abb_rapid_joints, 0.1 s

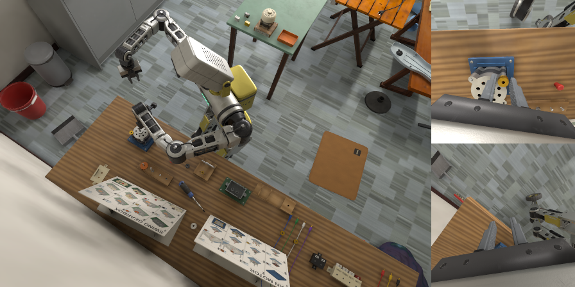R joints 131 82 -127 114 -84 92 125, 358 -386 162, 0 0 -100, -100 7 0, 30. L joints 90 -5 -95 77 -89 85 97, 406 -105 98, 0 0 -100, -26 96 0, 28. Torso joints 428. Base. Camera 407 579 1394, -20 -31 -93, -88 48 3
T_ROB_R: MoveAbsJ [131.3,82.2,-126.8,114.3,-83.5,91.6,124.6], vmax, fine, tool0;
T_ROB_R: g_MoveTo 30.0;
T_ROB_L: MoveAbsJ [90.1,-5.0,-95.0,76.7,-88.8,85.0,96.9], vmax, fine, tool0;
T_ROB_L: g_MoveTo 28.0;
Set_torso [428.0];
Set_base [0.0,0.0,0.0];

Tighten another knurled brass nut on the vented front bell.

T_ROB_L: MoveAbsJ [90.3,-5.0,-95.2,76.8,-88.6,84.8,127.2], vmax, fine, tool0;
